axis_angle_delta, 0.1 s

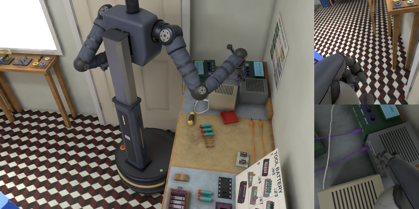R 304 -475 195, -33 41 -85, 82 -32 -47, 96, tips 13 -36 107, 22 129 107, 3 131 108, -12 131 104, -31 124 85. L 93 393 83, 28 31 -91, 74 -67 0, 11, tips 17 -28 106, 18 -66 108, 7 -43 74, -10 -40 66, -21 -39 60. Base. Camera -1009 -1029 1311, 55 48 -68, 60 -79 -7

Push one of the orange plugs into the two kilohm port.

right position: -0.7 -0.8 0.5; rotation: 0.16 0.53 -0.83 12.6; thumb: 0.1 0.0 0.0; index: 0.1 0.0 0.0; middle: 0.1 0.0 0.0; ring: 0.0 0.0 0.0; little: 0.0 0.1 -0.2
left gripper: 1.2; thumb: 0.0 0.0 0.0; index: 0.0 0.0 0.0; middle: 0.0 0.0 0.0; ring: 0.0 0.0 0.0; little: 0.0 0.0 0.0
